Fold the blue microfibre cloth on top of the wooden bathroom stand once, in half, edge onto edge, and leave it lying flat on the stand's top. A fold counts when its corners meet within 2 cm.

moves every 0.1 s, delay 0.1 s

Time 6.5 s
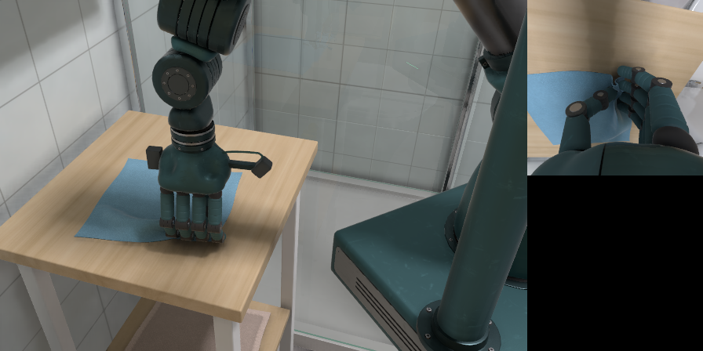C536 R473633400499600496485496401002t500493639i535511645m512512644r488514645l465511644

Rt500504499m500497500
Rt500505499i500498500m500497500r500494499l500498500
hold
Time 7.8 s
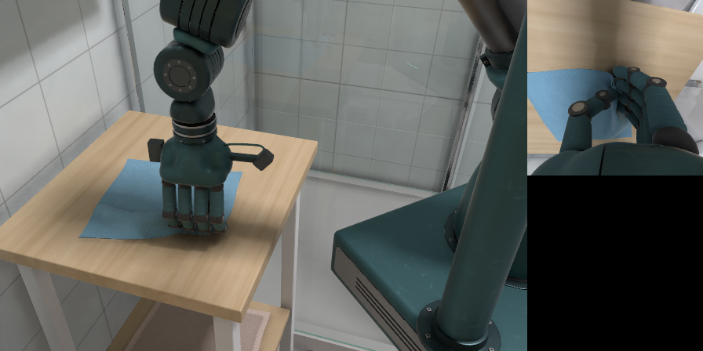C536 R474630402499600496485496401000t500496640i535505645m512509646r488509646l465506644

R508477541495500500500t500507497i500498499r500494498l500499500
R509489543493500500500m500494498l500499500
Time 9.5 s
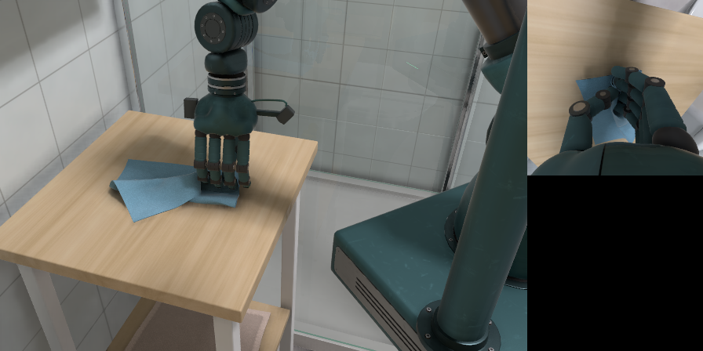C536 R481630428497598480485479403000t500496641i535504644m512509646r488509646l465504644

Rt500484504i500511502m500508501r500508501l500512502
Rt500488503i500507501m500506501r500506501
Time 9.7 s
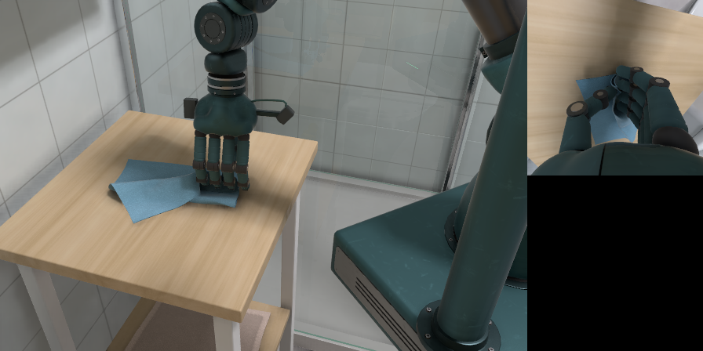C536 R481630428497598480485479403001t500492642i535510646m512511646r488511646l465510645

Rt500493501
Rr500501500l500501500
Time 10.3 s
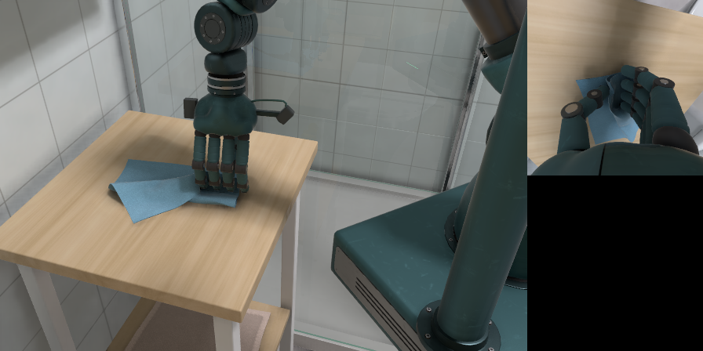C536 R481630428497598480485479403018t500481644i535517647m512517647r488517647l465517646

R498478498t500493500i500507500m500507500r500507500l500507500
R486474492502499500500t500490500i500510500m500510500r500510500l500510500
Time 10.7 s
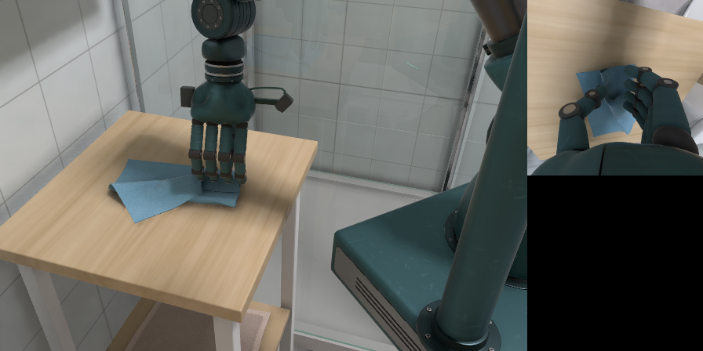C536 R479623427497598480486480403028t500476644i535523647m512523647r488523647l465523646

R456496473507500499500i500507500
R455503473507500499500t500495500
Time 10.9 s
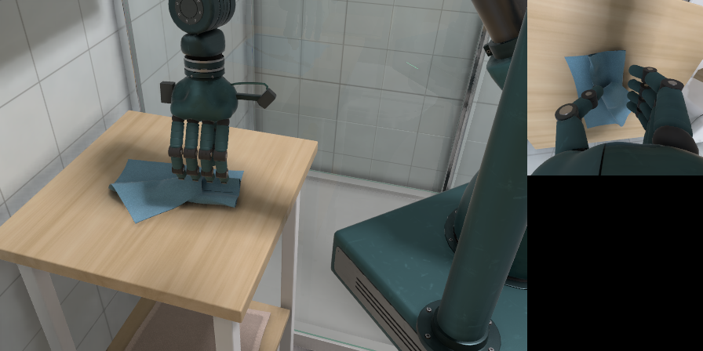C536 R472620423498599484485484402041t500470644i535529647m512529647r488529647l465529647

R455504473507500499500
R460503476506500499500
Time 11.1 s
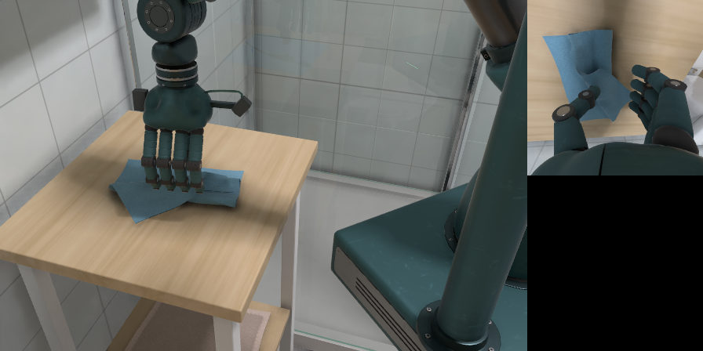C536 R463620417498599489485489402048t500466644i535532647m512532647r488532647l465532646

R467503480505500500500t500499500
R481502488503500500500
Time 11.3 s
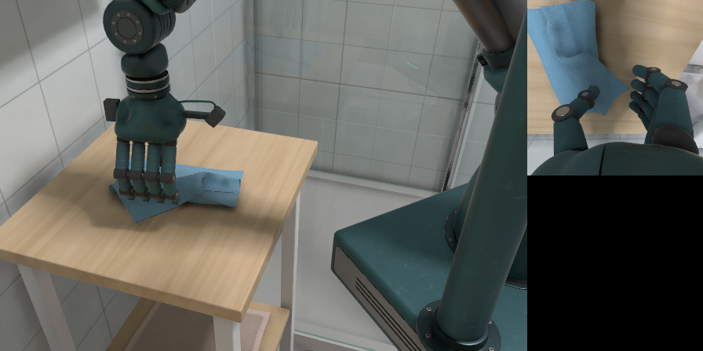C536 R455621412499600493485493401049t500466644i535533647m512532647r488533647l465533646

hold
R499500500
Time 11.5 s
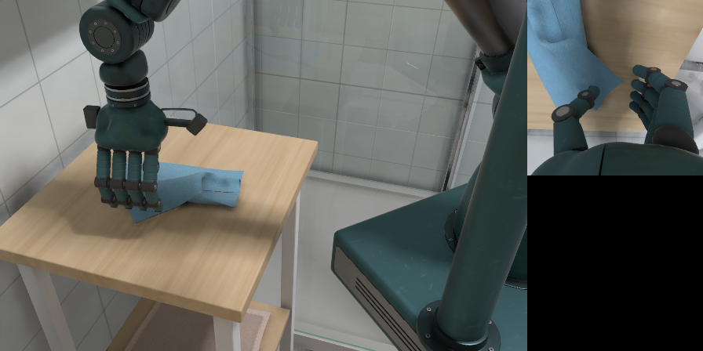C536 R450622409500600496485496401049t500466644i535533647m512533647r488533647l465533646

hold
hold
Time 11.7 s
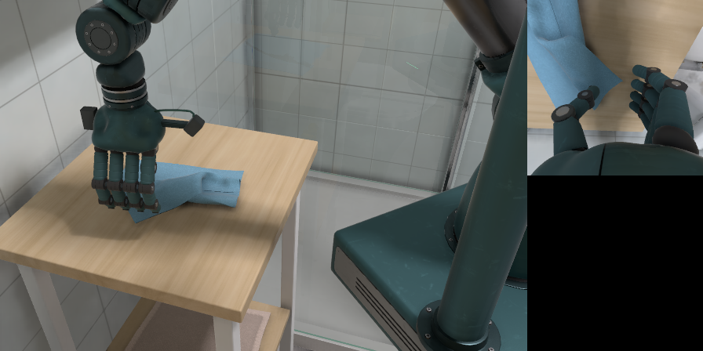C536 R450622409500600496485496401049t500465644i535533647m512533647r488533647l465533646

R500500500
R499501501t500502500i500498500m500498500r500498500l500498500
R497510506500502500500t500505500i500495500m500494500r500495500l500495500
R494519511501504500500r500495500
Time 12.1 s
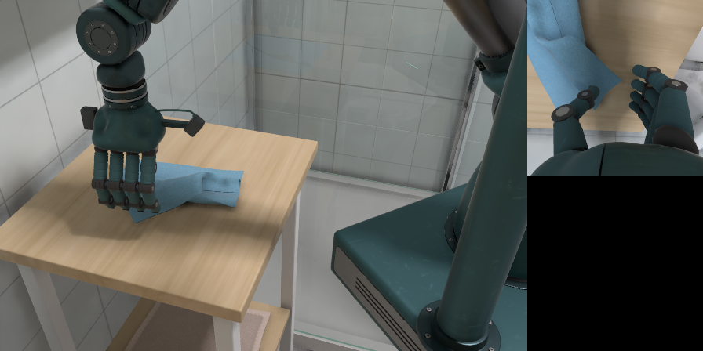C536 R450622409499600496485496401049t500465644i535532647m512532647r488532647l465533646

R495522509501504500500t500505500i500495500m500495500r500495500l500495500
R497518504i500499500m500499500r500499500l500499500
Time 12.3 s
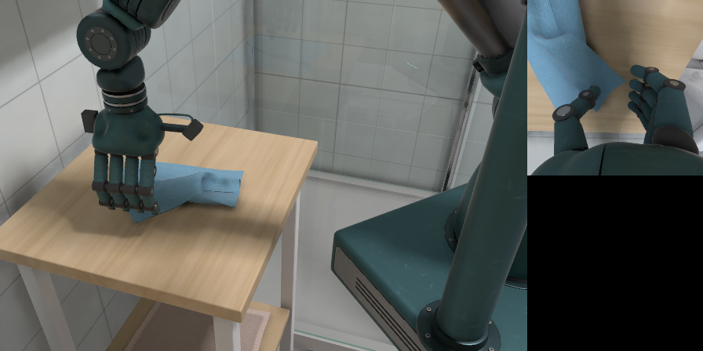C536 R449625412499600496483496402043t500468644i535529647m512528647r488529647l465529647

R500511501t500508498i500497499m500497499r500497499l500497499
Rt500501500i500499500m500499500r500499500l500500501
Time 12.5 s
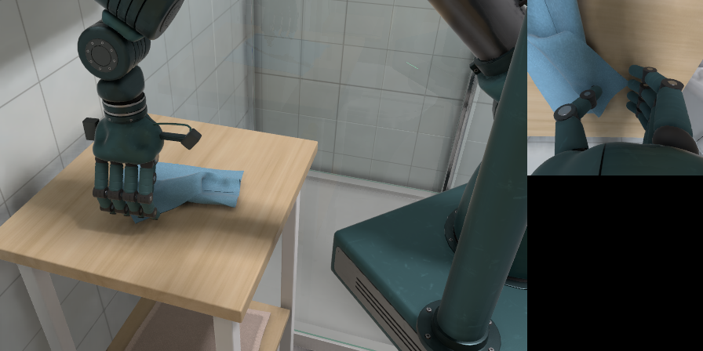C536 R448629413499600497481497402039t500470644i535527647m512527647r488527647l465527646

Rt500505499i500497500m500497500r500497500l500498500
Rt500499500i500500501m500501500r500499500l500499500
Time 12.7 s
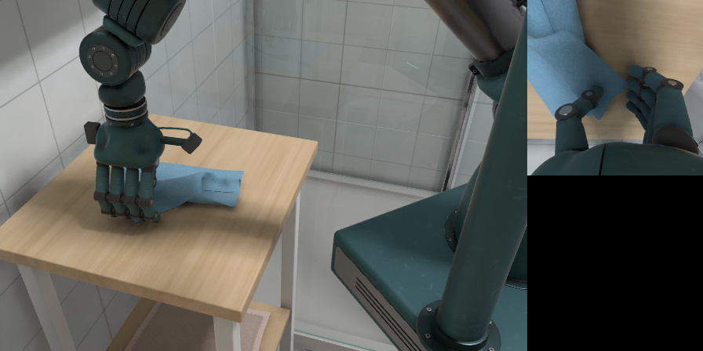C536 R448630413499600497481497402035t500473644i535526646m512526646r488526646l465527646

Rm500501500l500499500
R499502500i500501500r500501500
R499506499t500499501
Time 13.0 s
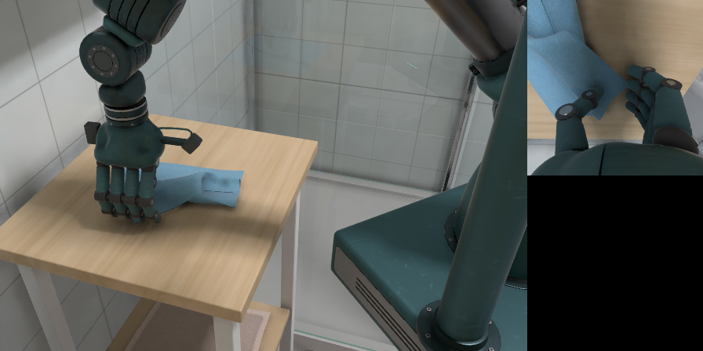C536 R448630413499600497481497402035t500473644i535526647m512526647r488525646l465526647

R500508499
R500506499
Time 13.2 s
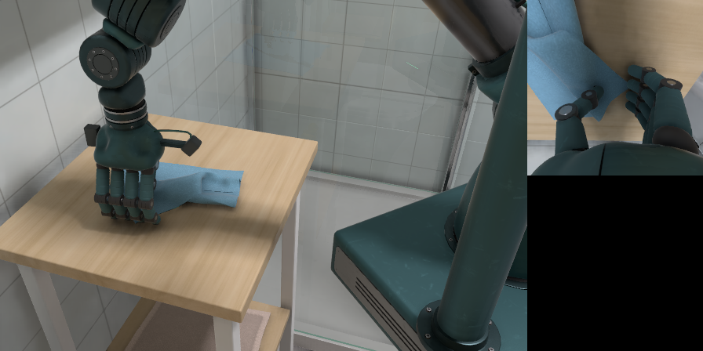C536 R448632412499600497481497402036t500472644i535526647m512526647r488526647l465526647

R500505500499500500500
R500505502t500504500i500498500m500498500r500498500l500498500
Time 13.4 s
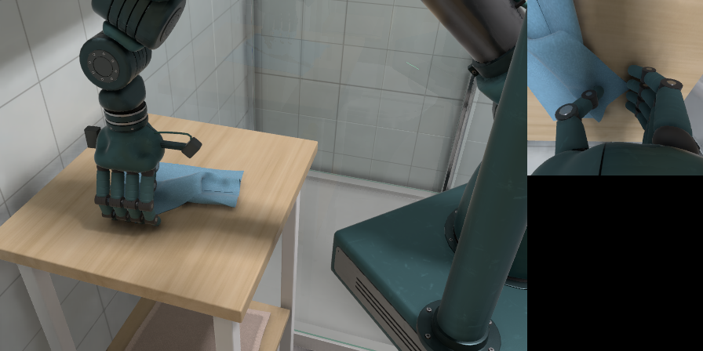C536 R448632412499600497481497402035t500472644i535526647m512526647r488526647l465526647

R501504503t500508498i500496499m500496499r500497499l500496499
R501503503t500513497i500494499m500494499r500494499l500494499
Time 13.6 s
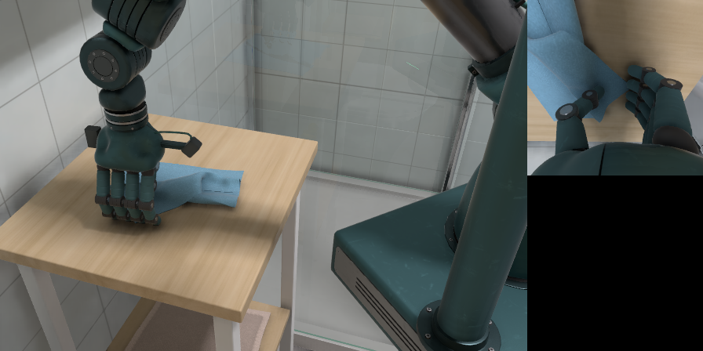C536 R448632413499600497481497402034t500473644i535526647m512526647r488526647l465526647

R501503503i500495499m500495499
R501503503t500513496i500494499m500494499r500494499l500494499
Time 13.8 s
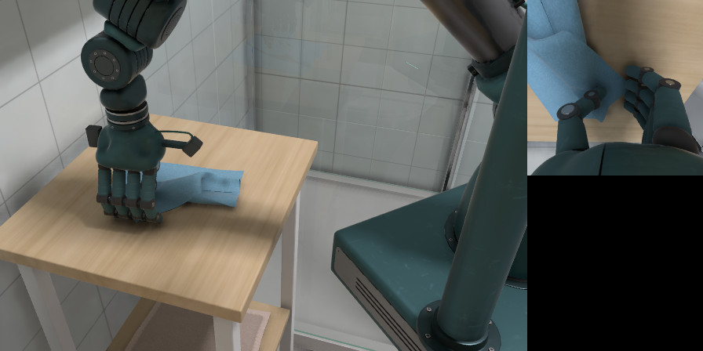C536 R448632413499600497481497402028t500477643i535523646m512523646r488523646l465523646

R500503503t500510497i500495499m500495499r500495499l500495499
R501503504t500508497i500495499m500495499r500495499l500494499
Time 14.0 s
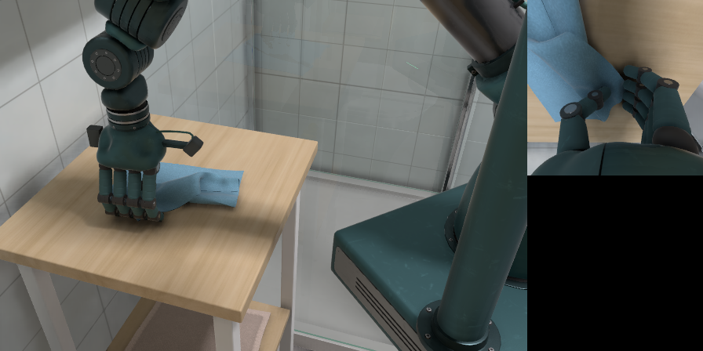C536 R448632414499600496481496402016t500485641i535519645m512519645r488519645l465520645

R501503505t500506499i500495500m500495500r500496500
R501503505t500505499m500496500r500496500l500495500
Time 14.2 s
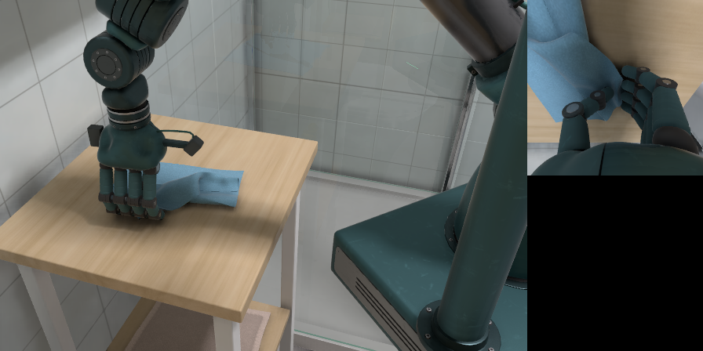C536 R448633415499600496481496402009t500489639i535517645m512517645r488516645l465517645

R501503504i500496500m500496500
R501503504t500504500i500496500m500496500r500496500l500496500
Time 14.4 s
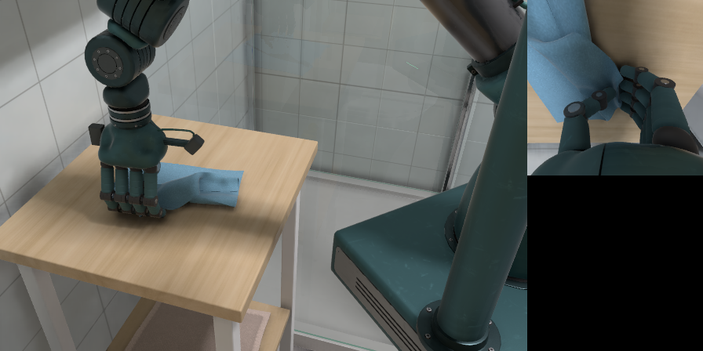C536 R448633415499600496481496402005t500492639i535515645m512515645r488515645l465514645

R501503505i500496500m500496500r500496500l500496500
R501503505t500503500i500496500
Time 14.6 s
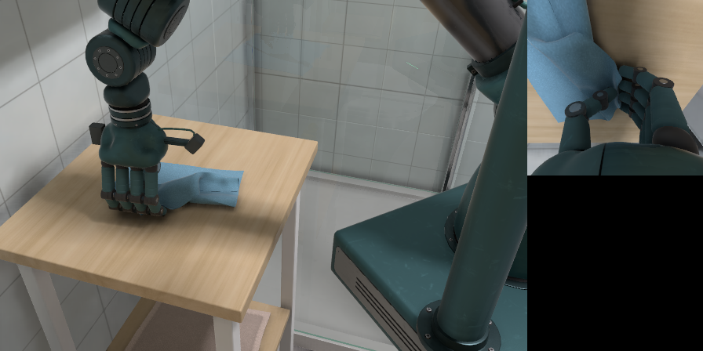C536 R448633416499600496481496402002t500493639i535514645m512513645r488513645l465513645

R501503504t500504500i500496500m500496500r500496500l500496500
hold
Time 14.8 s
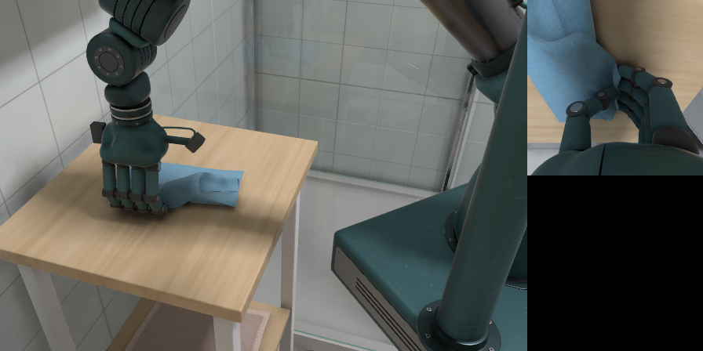C536 R449633417499600496481496402000t500495639i535511645m512511645r488511645l465511645

R501504502t500504499i500497499m500496499r500496499l500497499
Ri500497499m500496499l500497499
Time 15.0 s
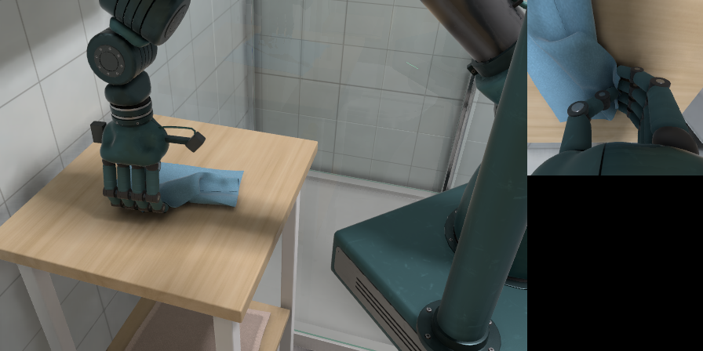C536 R449633417499600496481496402000t500496639i535509645m512510645r488510645l465509645

Rt500504498r500496499
Rt500504499i500498500l500498500
hold
Rm500495499r500496499
Rt500504498i500499500r500495499l500499500
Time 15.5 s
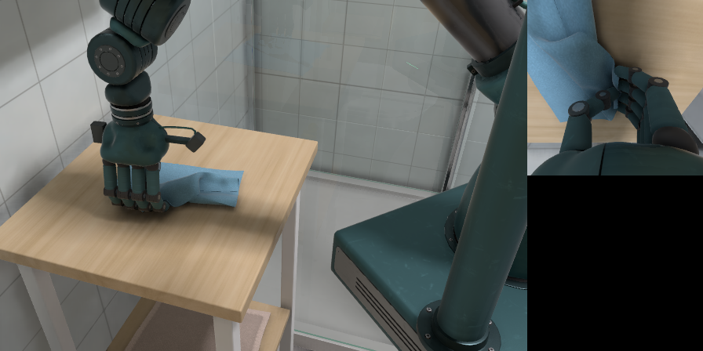C536 R449633417499600496481496402000t500497640i535507644m512510645r488510645l465506644

Ri500499500
R501503501l500499500
R501497502501497500500i500499500
R500490504502492500500t500505498m500494499l500499500
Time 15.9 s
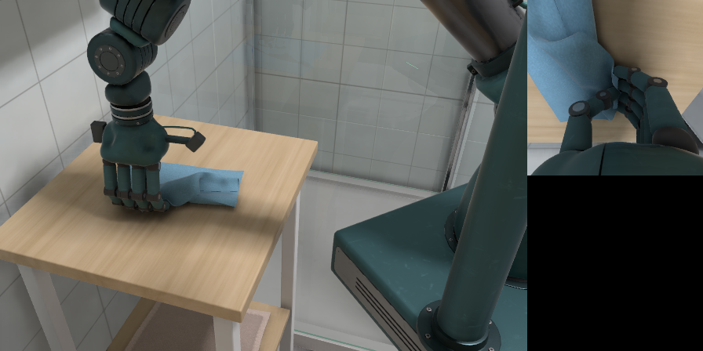C536 R449632417499600496481496402000t500497640i535506644m512510645r488510645l465505644

R499481507503487501500i500499500r500494499
R498476509503483502500l500499500
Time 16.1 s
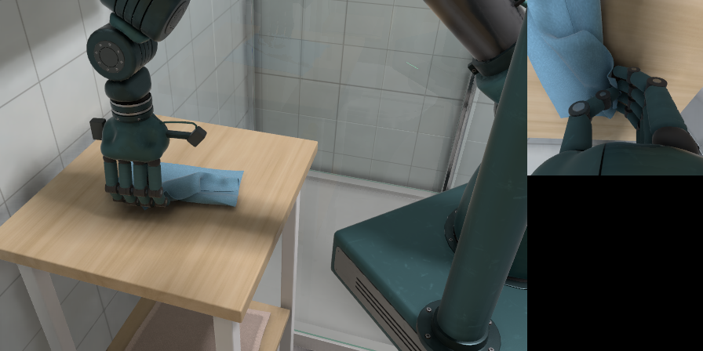C536 R449630418499600497488497401000t500496640i535505644m512509646r488510645l465505644

R498477511504481503500i500499500
R497480513504481503500t500506497i500499500m500494498l500499500
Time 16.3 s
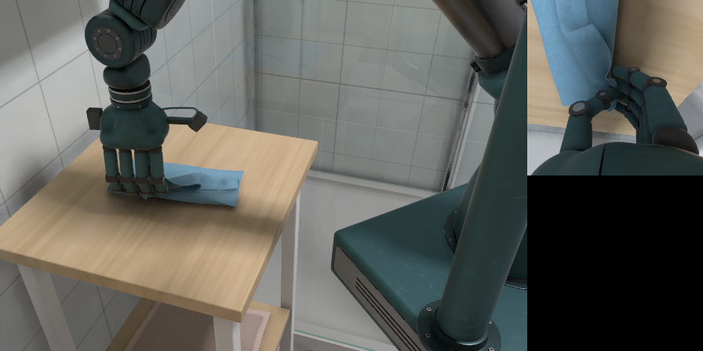C536 R448625420498600499500499400000t500496640i535505644m512509646r488509646l465505644

R496486515504481502500r500494498
R496491517504481502500i500499500l500499500
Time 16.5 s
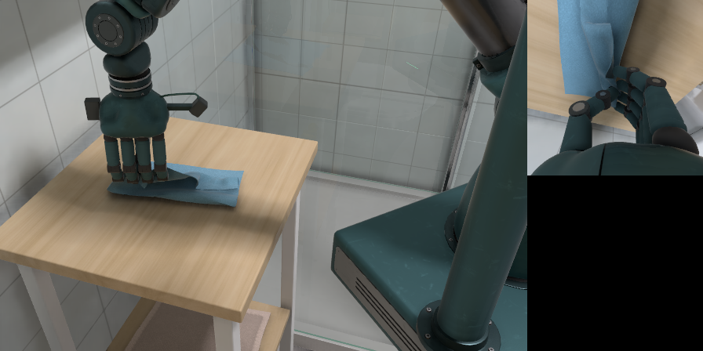C536 R448622423496600501513502401000t500496640i535504644m512509646r488509646l465504644

R496500519503481501500t500507497
R496506520503481500500
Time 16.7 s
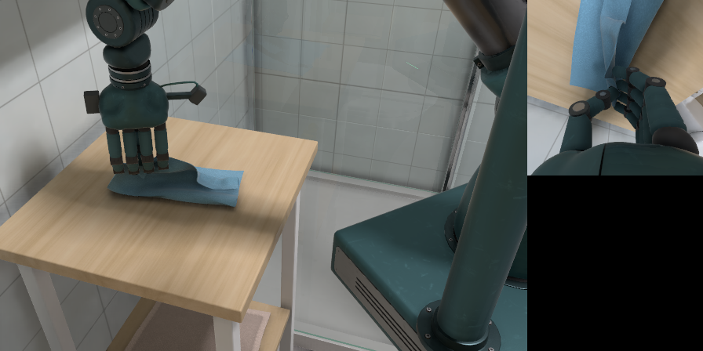C536 R447620426494600503526505404000t500496640i535504644m512509646r488509646l465504644

R495510519502482499500
R496509517502485499500i500499500l500499500
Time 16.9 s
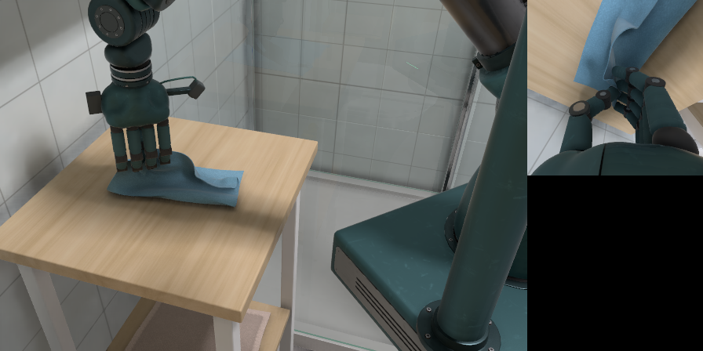C536 R446621429494600504536506407000t500496641i535504644m512509646r488509646l465503644

R498507511501490499500
R499503505
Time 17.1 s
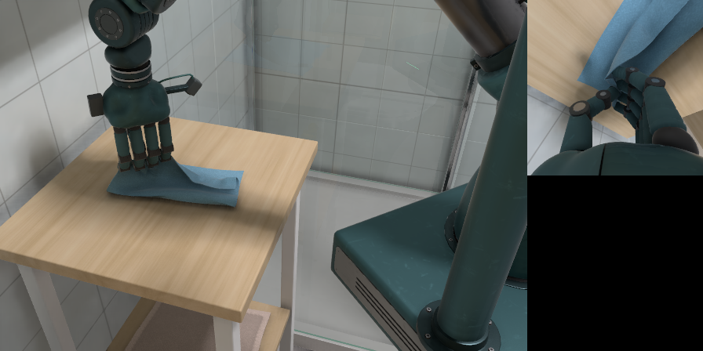C536 R445623433494600504546506411000t500496641i535504644m512509646r488509646l465503644

Rt500507497m500493498r500493498
R500500500
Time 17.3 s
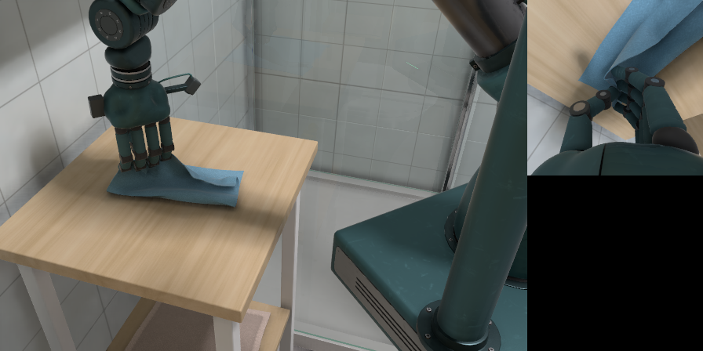C536 R445624434495600504549507413000t500496641i535503644m512509646r488509646l465503644

hold
Rt500508496i500499500l500499500
hold
R499502501500499500500
R498508505500496498500r500493497
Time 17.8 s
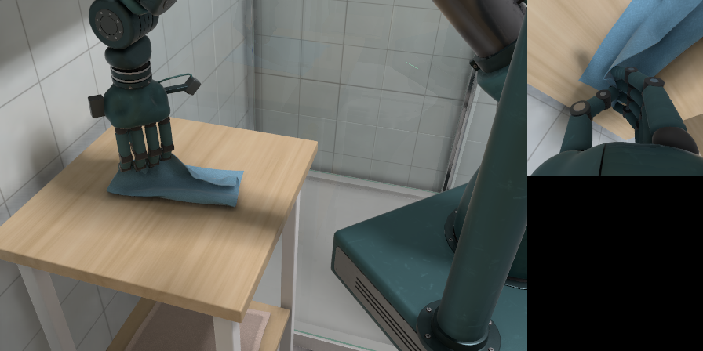C536 R445624434494600505549507413000t500496641i535502644m512509647r488509647l465502644

R497514508499493497500
R497516508499494497500
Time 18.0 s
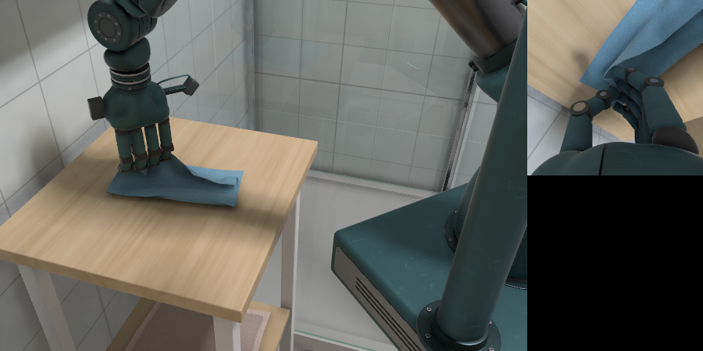C536 R444626435496600504552506415000t500496641i535502644m512509647r488509647l465502644

R497513506
R499508503500499500500t500502499i500503501m500497499r500497499l500504501
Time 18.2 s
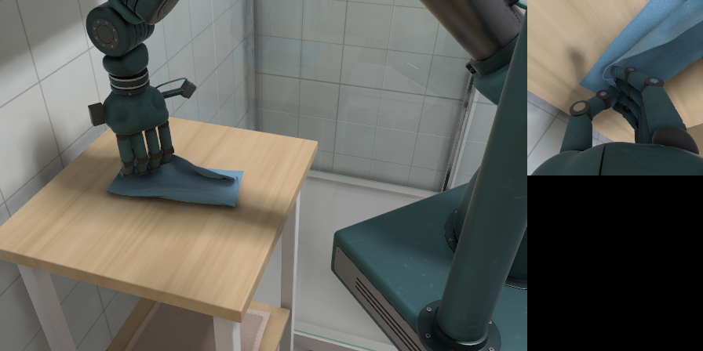C536 R444629437498600503556504417000t500496641i535502644m512509647r488509647l465502644

Rt500493502i500509502m500502500r500502500l500509502
Rt500487503i500512502m500506500r500506500l500512502
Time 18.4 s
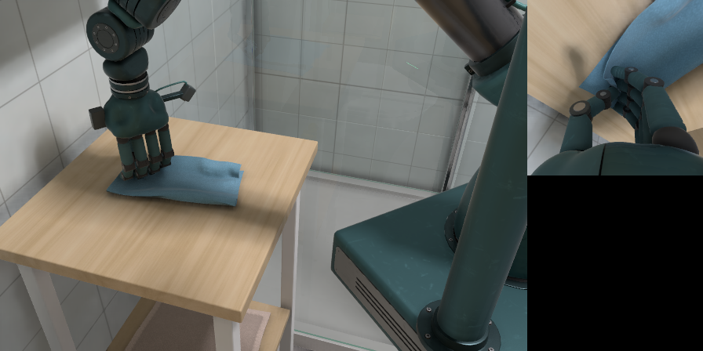C536 R444630437497600503556504417000t500496641i535503645m512509647r488509647l465503645

Rt500486504i500510502m500507500r500506500l500510502
Rt500489502i500506501m500505500l500506501
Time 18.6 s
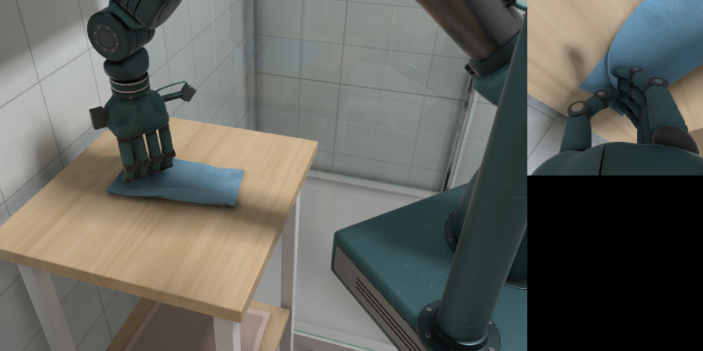C536 R444630437497600503556504417003t500490643i535511646m512512647r488512647l465511646

Rt500494501m500502500
hold
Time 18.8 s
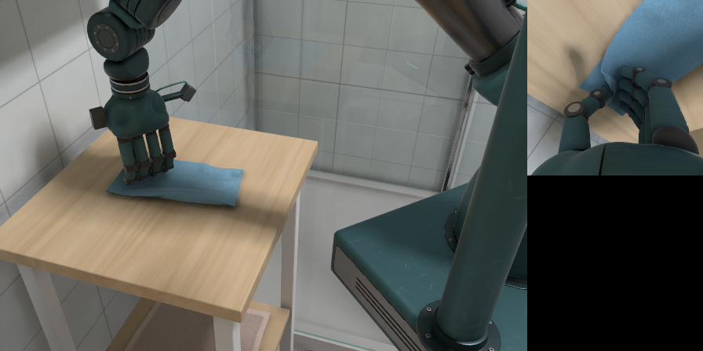C536 R444630437497600503556504417012t500484644i535514647m512515647r488515647l465514647

R500498500t500499500
R500491500
R501484498
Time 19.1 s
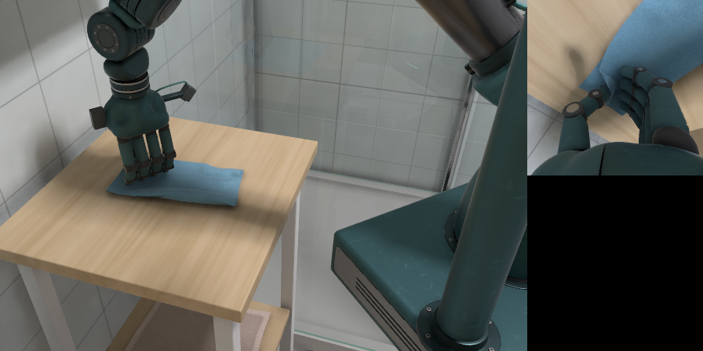C536 R444630437497600503556504417014t500483644i535515647m512515647r488515647l465515647

R504484493
R508491487t500502500i500498500m500498500r500498500l500498500
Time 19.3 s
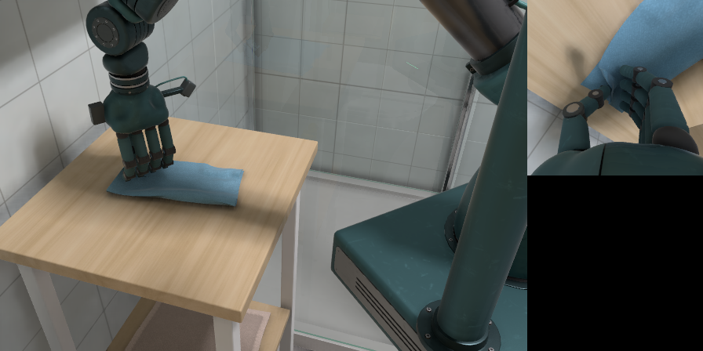C536 R444627437497600503556505417014t500483644i535515647m512515647r488515647l465515647

R510500484t500503499r500498499
R510507486t500508497i500496499m500497499r500496499l500496499
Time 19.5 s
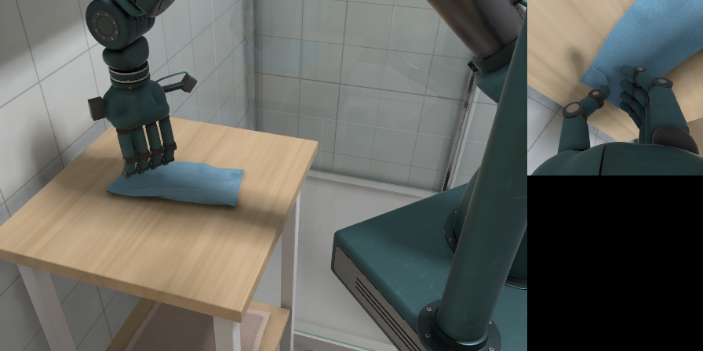C536 R445625434497600503556505417014t500483644i535515647m512515647r488515647l465515647

R507514491t500501500i500499500m500499500r500499500l500499500
R503515496
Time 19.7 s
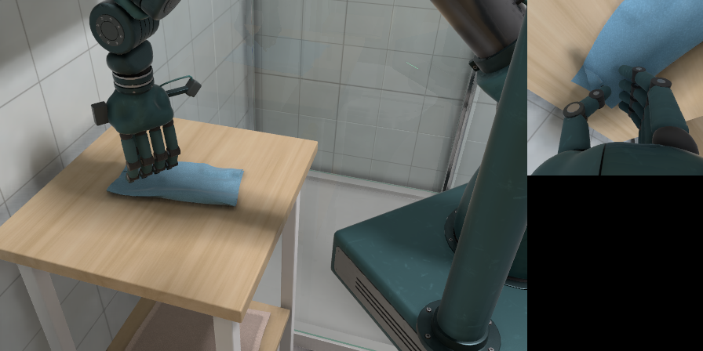C536 R447626432497600504556505417010t500485644i535513647m512513646r488513646l465513647

R500511499
hold
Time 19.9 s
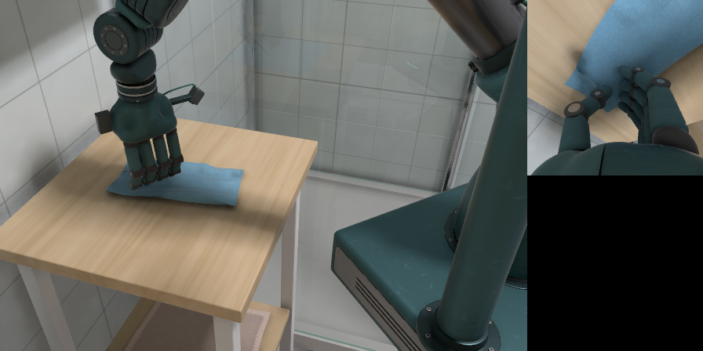C536 R448628431497600504556505417008t500486643i535512646m512513646r488513646l465512646

hold
R500500500
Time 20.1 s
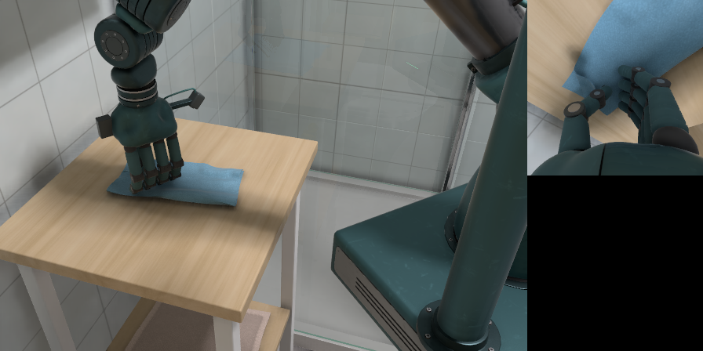C536 R448630431497600503556504417010t500485644i535513647m512513647r488513647l465512647

hold
R500502500
R500505501
R500506501500499499500
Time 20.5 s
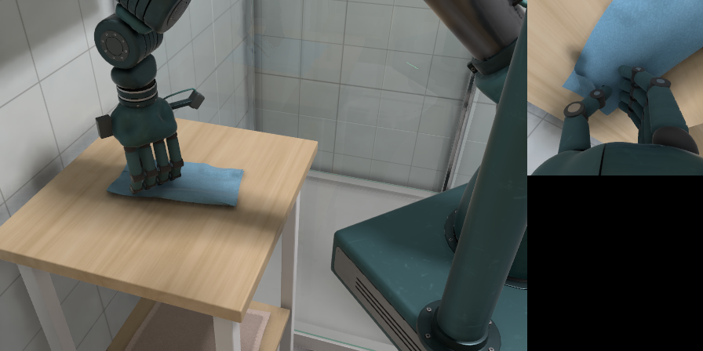C536 R448631431497600503556504417010t500485644i535513647m512513647r488513647l465512647

Ri500501500l500501500
R500503501t500496500i500505500m500504500r500504500l500505500
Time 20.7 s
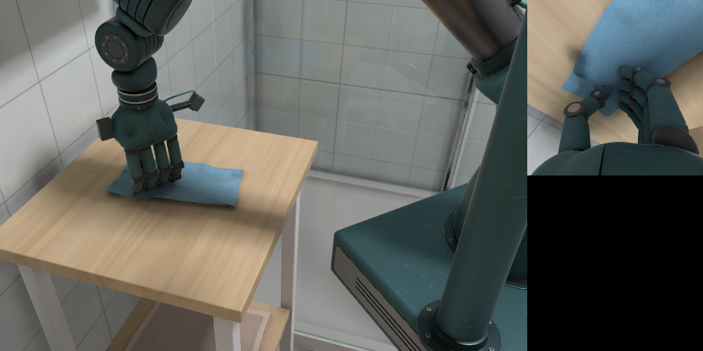C536 R448632431497600503556504417010t500485644i535512647m512513647r488513647l465512647

R499503503t500492500i500510500m500509500r500509500l500510500
R497502505t500489500i500514500m500514500r500514500l500515500
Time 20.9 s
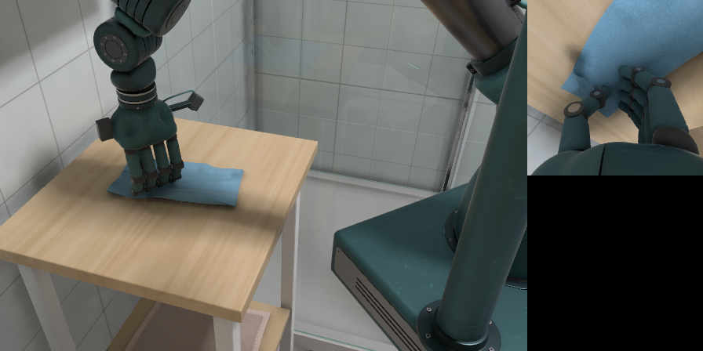C536 R448632431498600503557504418011t500485644i535513646m512513646r488513646l465513646

R496502507t500487501i500518500m500517500r500517500l500518500
R495502508t500487500i500520499m500520499r500520499l500520499
